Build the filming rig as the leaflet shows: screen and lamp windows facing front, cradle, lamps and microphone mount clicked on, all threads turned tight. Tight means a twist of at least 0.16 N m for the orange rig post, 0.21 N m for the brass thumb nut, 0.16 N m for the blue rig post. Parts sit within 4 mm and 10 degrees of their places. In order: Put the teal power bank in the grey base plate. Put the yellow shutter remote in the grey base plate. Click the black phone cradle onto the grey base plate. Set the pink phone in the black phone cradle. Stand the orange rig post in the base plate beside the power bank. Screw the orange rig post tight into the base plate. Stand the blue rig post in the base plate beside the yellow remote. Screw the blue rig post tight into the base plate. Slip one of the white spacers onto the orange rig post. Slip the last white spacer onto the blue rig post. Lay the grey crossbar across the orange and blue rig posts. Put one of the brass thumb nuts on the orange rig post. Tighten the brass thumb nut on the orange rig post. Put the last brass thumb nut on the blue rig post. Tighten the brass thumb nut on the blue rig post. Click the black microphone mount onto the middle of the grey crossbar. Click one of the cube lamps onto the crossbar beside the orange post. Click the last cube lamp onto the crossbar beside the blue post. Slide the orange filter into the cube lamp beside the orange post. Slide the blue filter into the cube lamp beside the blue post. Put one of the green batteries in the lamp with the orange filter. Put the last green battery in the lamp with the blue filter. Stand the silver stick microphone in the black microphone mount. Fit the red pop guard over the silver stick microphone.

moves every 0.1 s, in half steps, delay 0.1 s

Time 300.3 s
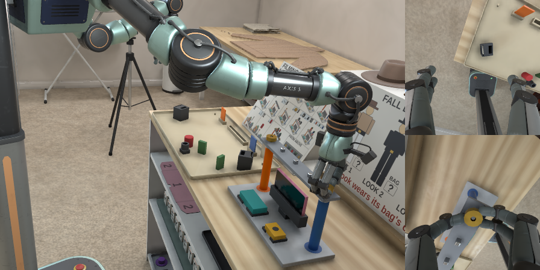C524 R581617449500600500420500440020t500480629i512518630m488517630e501548449 L474605647500600500562500422126t500575645i512426647m488426647e413574602

R499494498499566498500t500499500i500501500m500501500
R498494499499536498500t500497500i500502500m500502500
R498496499500502500500t500496500i500503500m500502500
R496496499500468500500i500503500m500502500
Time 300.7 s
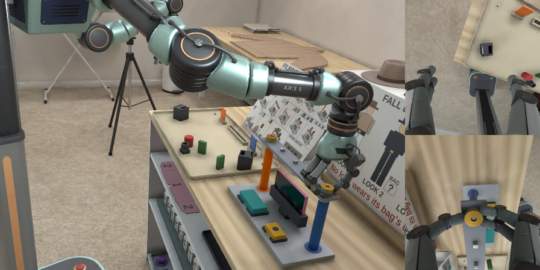C524 R581617449500600499406500465026t500478629i512521630m488520631e501548449 L474605646500600500562500422126t500575645i512426647m488426647e413574602

R494498502500440500500m500502499
R494498502500412500500
R494498502500390500500t500499500m500502500
R494496502500382500500i500501500
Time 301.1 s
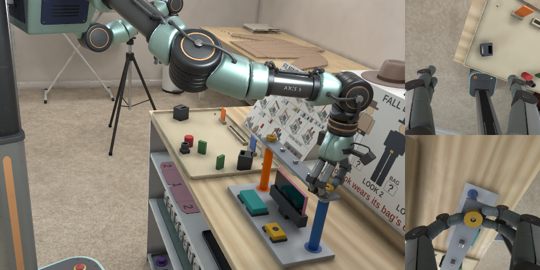C524 R581617449500600499444500417029t500476629i512523631m488522630e501548448 L474605646500600500562500422126t500575645i512426647m488426647e413574602

R494496502500384500500
R494496500500382500500
R494498500500380500500
R494498500500382500500
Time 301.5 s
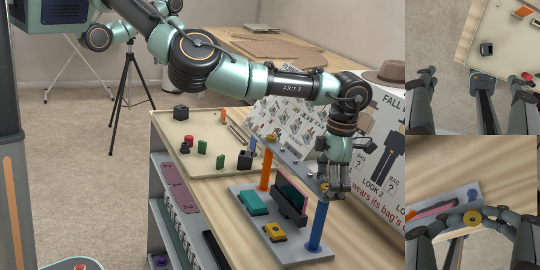C524 R580617449501600500527500404031t500475629i512523631m488523630e501548447 L474605646500600500562500422126t500575645i512426647m488426647e413574602

R494496500500382500500
R496496499500384500500
R496496499500390500500
R496496499500386500500
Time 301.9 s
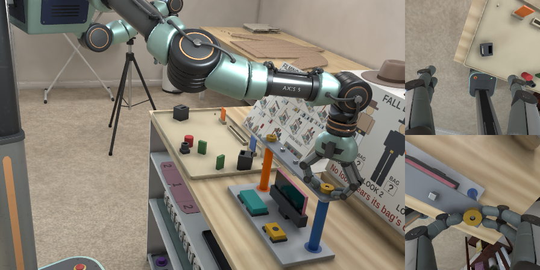C524 R580617449500600500594500467031t500475629i512523631m488523630e500548447 L474605646500600500562500422126t500575645i512426647m488426647e413574602

R496496499498388501500
R496496499498388501500
R496498499500388500500
R498498499500386500500
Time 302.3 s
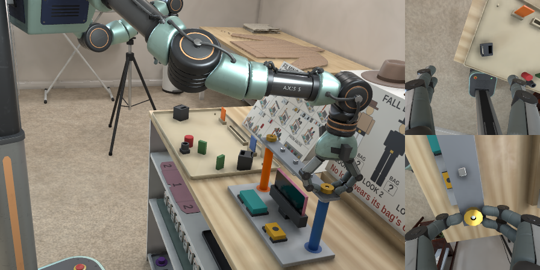C524 R580617449500600500593500538031t500475629i512523631m488523630e501548447 L474605646500600500562500422126t500575645i512426647m488426647e413574602

R498496499500386500500
R498496499500390500500
R498496499500386500500
R498496501500388500500
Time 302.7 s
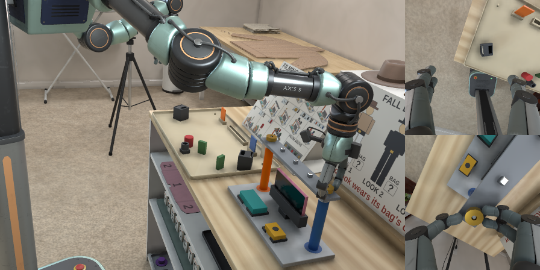C524 R580617448500600500534500594031t500475629i512523631m488523630e501548448 L474605646500600500562500422126t500575645i512426647m488426647e413574602

R496498501500386500500
R496498501500390500500
R498496501499386498500
R499496502499396498500t500506500i500495500m500495500
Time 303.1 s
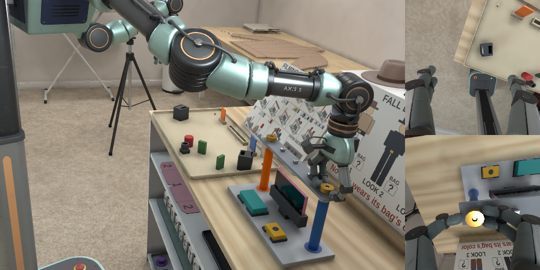C524 R581617448500600500453500588031t500475629i512524631m488523630e501548448 L474605646500600500562500422126t500575645i512426647m488426647e413574602

R496496501500416500500
R496496501500446500500i500495500
R496496499500476500500i500495500m500501500
R496496499500494500500t500499500i500498499m500498499
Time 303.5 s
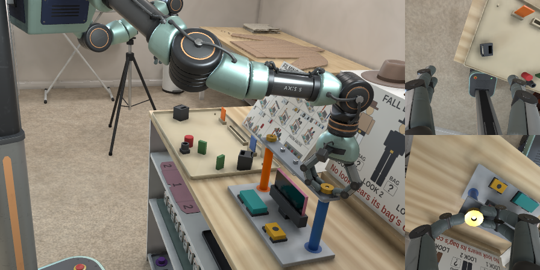C524 R581617449500600500420500561022t500480629i512520631m488520631e501548448 L474605647500600500562500422126t500575645i512426647m488426647e413574602

Rt500504497i500494497m500494497
Rt500507495i500492495m500491496
R498496499500514500500t500512493i500489494m500488494
R497496497500538500500t500515491i500487493m500486493
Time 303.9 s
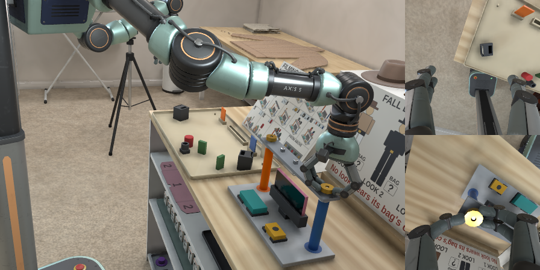C524 R581617449500600500422500563019t500482628i512518630m488518630e501548448 L474605646500600500562500422126t500575645i512426647m488426647e413574602

R495494497499566498500t500516490i500485492m500484492
R495494497499592498500t500517490i500484492m500484492
R495494497500604500500t500518489i500483491m500482491
R493494498500610500500
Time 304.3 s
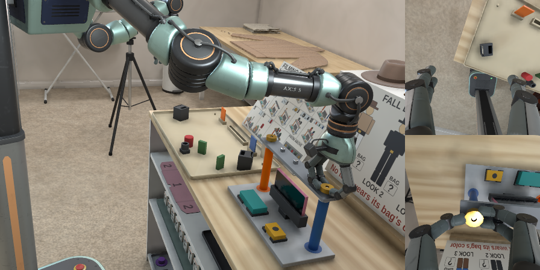C524 R581617448500600500473500596017t500483628i512517630m488518629e501548448 L474605646500600500562500422126t500575645i512426647m488426647e413574602

R494494500499610498500t500518489
R496494499499612498500
R494496500500612500500t500517490i500484492m500483492
R494496500500610500500t500514492i500487494m500486494
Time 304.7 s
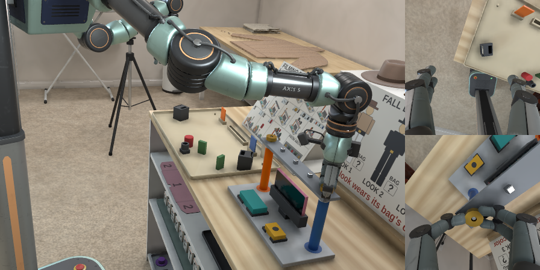C524 R580617448500600500552500585017t500483628i512517630m488518630e500548447 L474605646500600500562500422126t500575645i512426647m488426647e413574602

R496496501500608500500t500515491i500485493m500485493
R496496501500610500500t500517489i500483491m500483491
R496496501500610500500t500519489m500482491
R496496501500610500500t500519488
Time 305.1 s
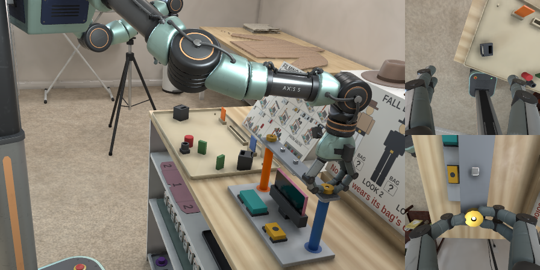C524 R580617449500600499598500522017t500483628i512517630m488517630e501548447 L474605647500600500562500422126t500575645i512426647m488426647e413574602

R496496501499610498500
R498496501499610498500
R498496501500612500500
R498496501502612499500
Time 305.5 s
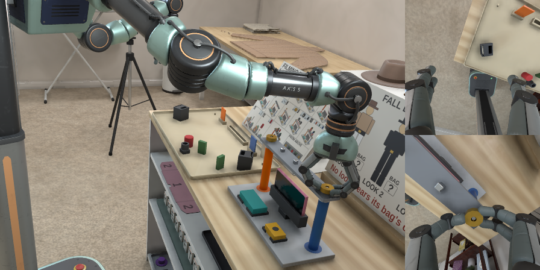C524 R580617449499600499576500435017t500483628i512517630m488517630e501549448 L474605647500600500562500422126t500575645i512426647m488426647e413574602

R498496501499600498500
R498496499500578500500
R498496499500566500500
R498496499500562500500
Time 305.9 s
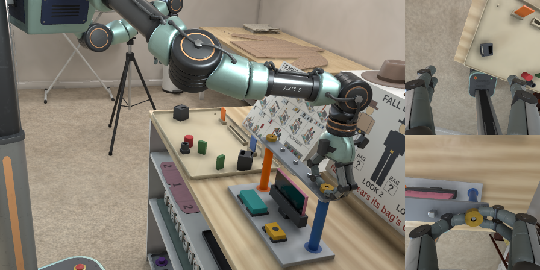C524 R580617449499600500535500406017t500483628i512517630m488517630e501549448 L474605647500600500562500422126t500575645i512426647m488426647e413574602

R498496499499556498500
R498496499499546498500
R498496499500530500500
hold
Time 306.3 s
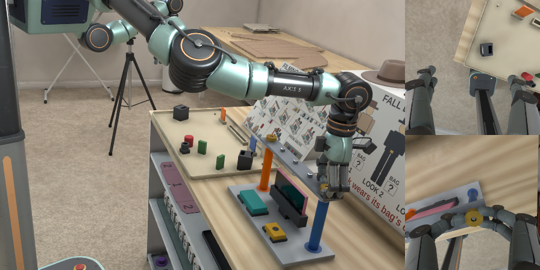C524 R580617449499600500503500400017t500483628i512516630m488517630e501549449 L474605646500600500562500422126t500575645i512426647m488426647e413574602

hold
R498496499500516500500
R498496499500528500500
R498496499500528500500
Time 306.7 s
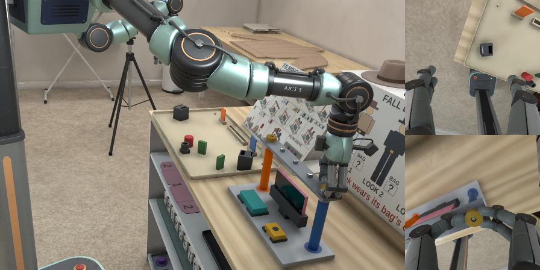C524 R581617449499600500489500401017t500483628i512516630m488517630e502549449 L474605646500600500562500422126t500575645i512426647m488426647e413574602

R496496499499522498500
R496496499501514498500
hold
hold
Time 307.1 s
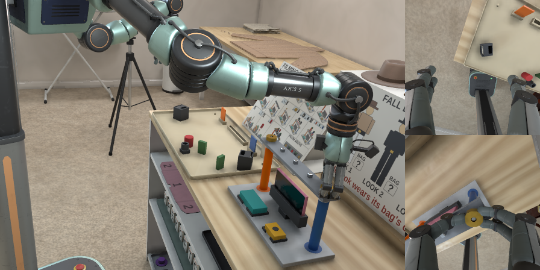C524 R581617449500600500482500402018t500482628i512516630m488518630e501548448 L474605647500600500562500422126t500575645i512426647m488426647e413574602

Rt500515491i500488494m500486493
Rt500505497i500496498m500495498
Rt500499500i500501500m500501500
R496496499t500498500i500502500m500502500
R496496499500502500500t500497500i500503500m500503500
Rt500497500i500504500m500503500
Rt500495500i500507500m500505500
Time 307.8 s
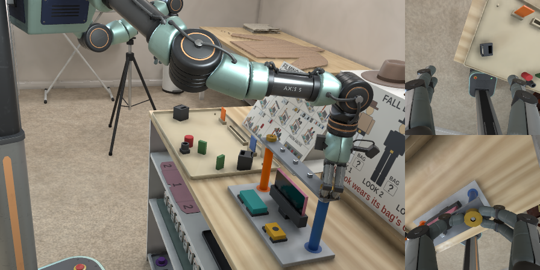C524 R581617449500600500482500402024t500478629i512519630m488520630e501548448 L474605646500600500562500422126t500575645i512426647m488426647e413574602

Rt500495501
Rt500497501
Ri500501500m500501500
hold
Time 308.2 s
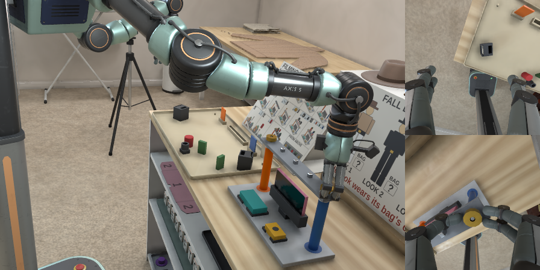C524 R581617449500600500481500402033t500474629i512525630m488524630e501548448 L474605646500600500562500422126t500575645i512426647m488426647e413574602

Rt500501500
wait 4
R496498501
hold
hold
hold
R494474502
R493452504
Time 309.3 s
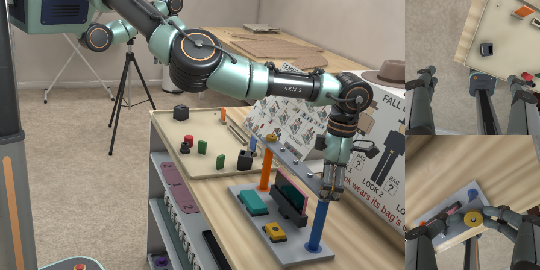C524 R581615449500600500481500402033t500475629i512525630m488524630e501548447 L474605647500600500562500422126t500575645i512426647m488426647e413574602

R480440518500496500500
R462448537500490500500
R444480561500484500500
R428514579500480500500t500499500
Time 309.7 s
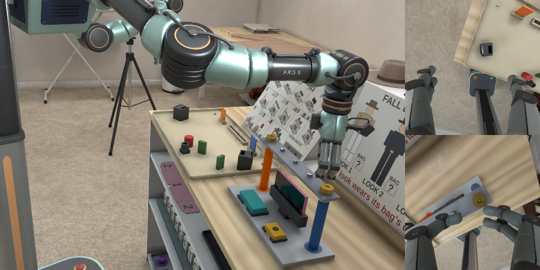C524 R574607457500600499488499401033t500475629i512525630m488524630e496543438 L474605646500600500562500422126t500575645i512426647m488426647e413574602

R421534590501478502500
R421536590502478501500
R421538592502478501500
R423538589500478500500i500501500m500501500
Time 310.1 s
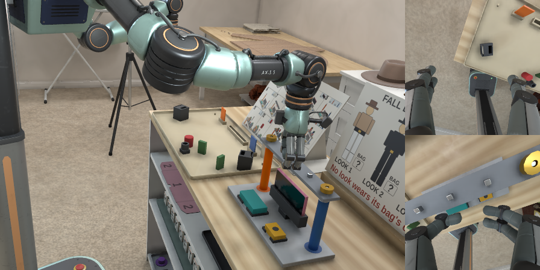C524 R556616479500600499507499400034t500474629i512525630m488525630e490547435 L474605647500600500562500422126t500575645i512426647m488426647e413574602

R423538589500478500500
R422538587502478499500
R424536587502478501500
R421538592501478502500
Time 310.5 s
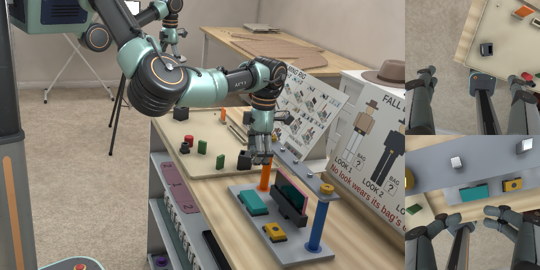C524 R539625498500600500523500403035t500474629i512526630m488525631e482564442 L474605646500600500562500422126t500575645i512426647m488426647e413574602

R425536589500478500500
R421538590500478500500
R421538590500478500500
R425536589500478500500t500499500m500501500
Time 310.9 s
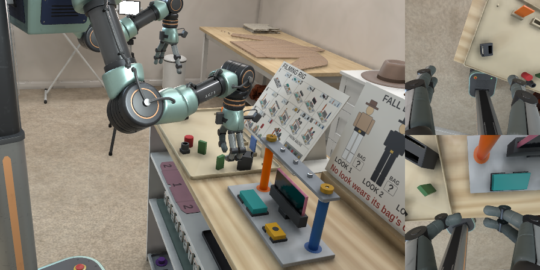C524 R525632515500600500537500407035t500474629i512526630m488525631e467582461 L474605646500600500562500422126t500575645i512426647m488426647e413574602

R427536584500478500500
R431534581500480500500
R444526563500484500500
R465516538500490500500
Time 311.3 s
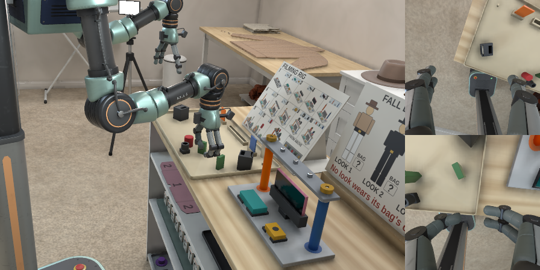C524 R510640533500600500551500414036t500473629i512526630m488526631e450590481 L474605647500600500562500422126t500575645i512426647m488426647e413574602

R482508517
R493502504
hold
hold
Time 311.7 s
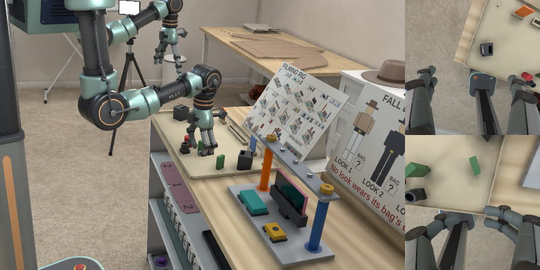C524 R509641534499600500552500414036t500473629i512526630m488526631e448591485 L474605647500600500562500422126t500575645i512426647m488426647e413574602

hold
R498498501
B501504500
B505515500
B510530500
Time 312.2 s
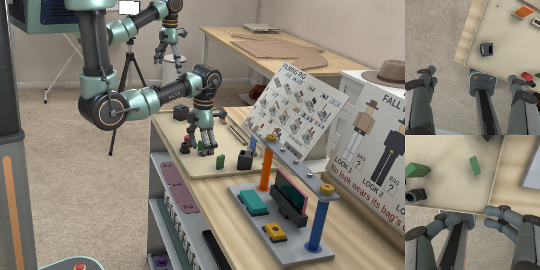C524 R508641536499600500552501414036t500473629i512526630m488526631e447591487 L473605648500600501562500422126t500575645i512426647m488426647e412574604

B514543500
B516550500
B517552500
B516548500
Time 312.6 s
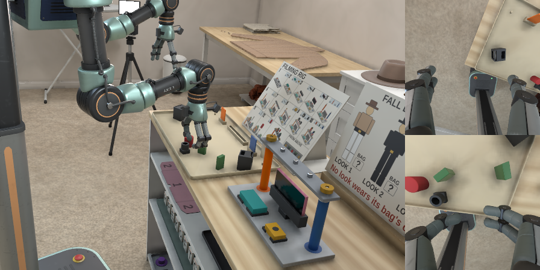C524 R502641554499600499552500414036t500473629i512526630m488526631e439591507 L466605667500600500562500422126t500575645i512426647m488426647e405573625

B512537499
B507523499
hold
hold
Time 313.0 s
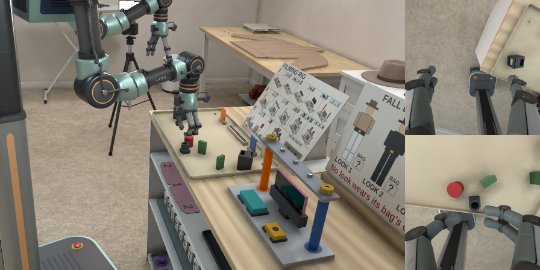C524 R496640568500600499551499414036t500473629i512526630m488526631e435591517 L461605681501600500562499421126t500575645i512426647m488426647e401574635

hold
hold
hold
hold
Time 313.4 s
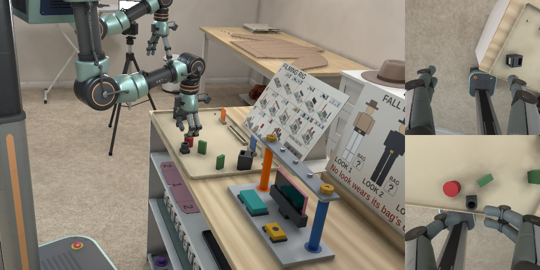C524 R497641566499600500551500414036t500473629i512526630m488526631e435591517 L462605678500600500562500421126t500575645i512426647m488426647e401573634

hold
hold
hold
hold
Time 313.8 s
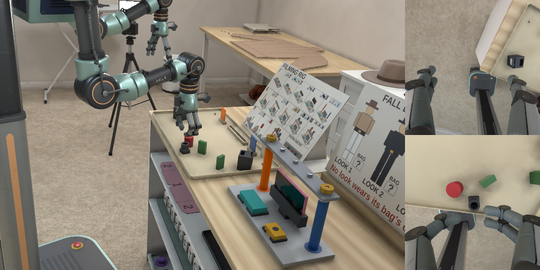C524 R497640567499600500552500414036t500473629i512526630m488526631e435591517 L461605679500600500562500422126t500575645i512426647m488426647e401574635

R500508500
R500516500
R500518500
R499518498
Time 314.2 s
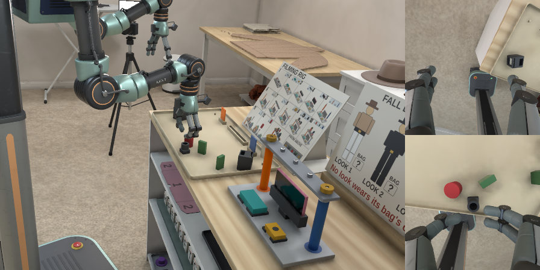C524 R497643567499600500551500414036t500473629i512526630m488526631e435591517 L462605679500600500562500421126t500575645i512426647m488426647e401574635

R499516498
R498514499
R498508499501498498500
hold
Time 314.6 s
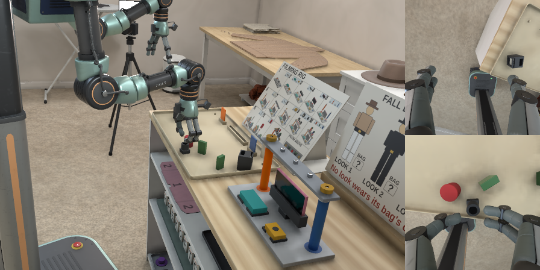C524 R497647567499600500552500414036t500473629i512526630m488526631e435591517 L462605679500600500562500421126t500575645i512426647m488426647e401574635

R498498501500500500500
hold
hold
R499498498
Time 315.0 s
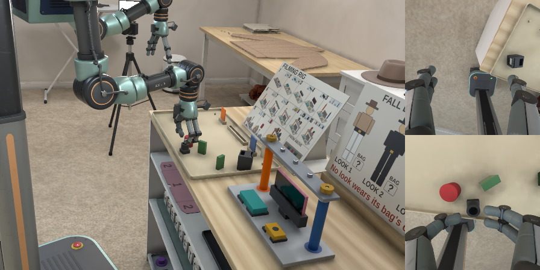C524 R497647567500600500552500415036t500473629i512526630m488526631e435591517 L462605679500600500562500421126t500575645i512426647m488426647e401574635

hold
hold
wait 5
R500498500
hold
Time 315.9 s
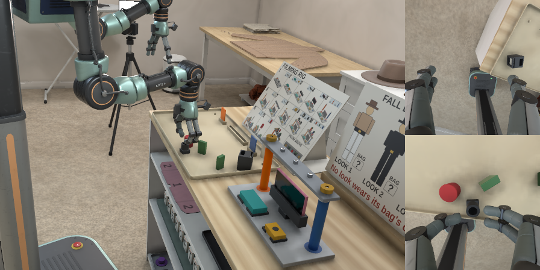C524 R497647567500600500552500415036t500473629i512526630m488526631e435591517 L462605679500600500562500421126t500575645i512426647m488426647e401574635

hold
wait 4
R496516499
R496532499t500505500i500496500m500496500
R496536499i500495500m500495500
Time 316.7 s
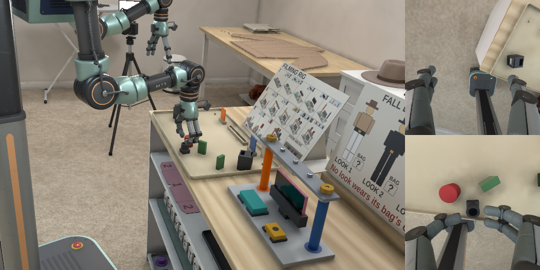C524 R497650567500600500552500415034t500474629i512525630m488526631e435591517 L462605679500600500562500421126t500575645i512426647m488426647e401574635

R498530501t500505500m500495500
R498518501501500498500i500495500m500495500
Rt500502500i500495500m500495500
Rt500502500i500495500m500495500
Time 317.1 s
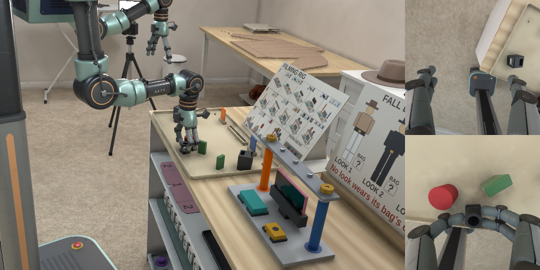C524 R497655567500600500552500415025t500478630i512520630m488520631e434591517 L462605679500600500562500421126t500575645i512426647m488426647e401574635

Rt500503500i500495500m500495500
Rt500499500i500495500m500495500
Rt500503498i500497499m500497499
R498496499t500512493i500491495m500491495
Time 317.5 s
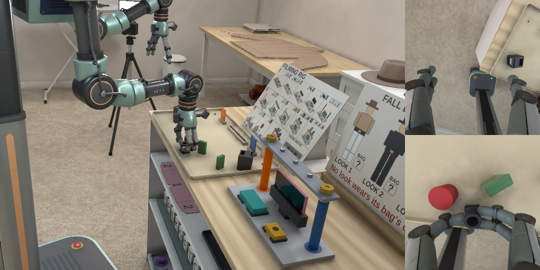C524 R497655567501600500552500415020t500478630i512515631m488516631e434591517 L462605679500600500562500421126t500575645i512426647m488426647e401574635

R499486498t500520487i500486491m500486491
R501472496t500521486i500484489m500483489
R508454490t500522486i500481489m500481489
R515440479501502502500t500522486i500482490m500480488
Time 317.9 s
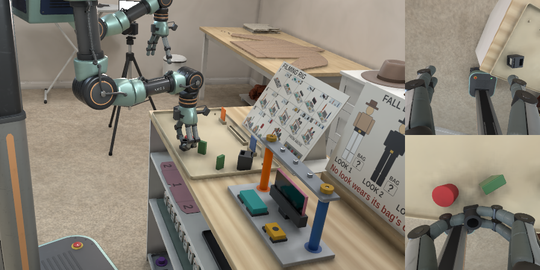C524 R498649566501600500552500415017t500481629i512513629m488516631e435591516 L462605679500600500562500421126t500575645i512426647m488426647e401574635

R529428463i500484491
R542426447499504502500t500520487i500487493m500481489
R556432431498506501500i500491495
R566440422500506500500t500518489i500494497m500482490
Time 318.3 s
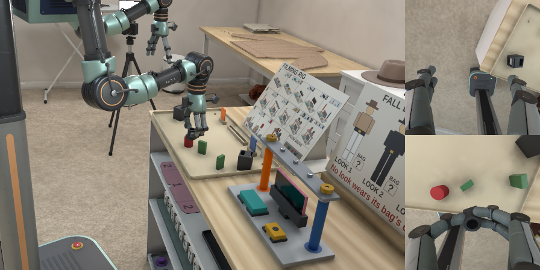C524 R509633553500600500549500413014t500481629i512509628m488517631e448587503 L462605679500600500562500421126t500575645i512426647m488426647e401574635

R572448414500506500500t500516490i500496498m500484491
R573456410501506502500
R575456409500506500500m500483491
R575456409500506500500
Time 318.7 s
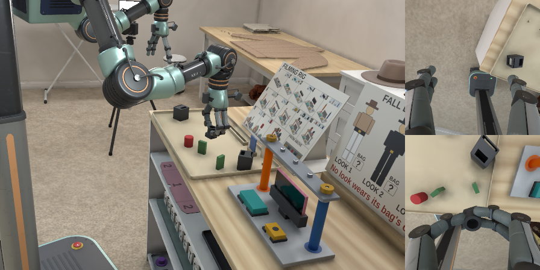C524 R525623534499600500545500411015t500482629i512510629m488517631e466571481 L462605679500600500562500421126t500575645i512426647m488426647e401574635

R575456409500506500500
R573456410500506500500
R572454408499506498500
R574454407499508498500
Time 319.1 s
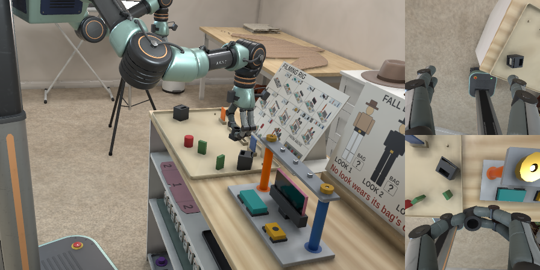C524 R540616517499600500541500409015t500482629i512510629m488517631e476551469 L462605679500600500562500421126t500575645i512426647m488426647e401574635

R573456410500508500500
R573456412500506500500
R573458410499506498500
R570462413499506498500t500517489i500494497m500482489
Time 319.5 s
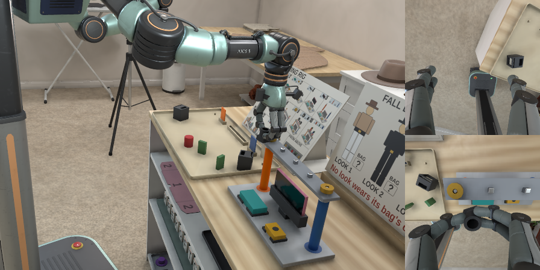C524 R556607497499600501536501407015t500482629i512510629m488517631e482543468 L462605679500600500562500421126t500575645i512426647m488426647e401574635

R561478421499506498500i500494498
R551498434498504499500t500519487i500493497m500480488
R535512453498502501500t500521485i500491495m500479486
R523518471498502501500i500490495m500478486
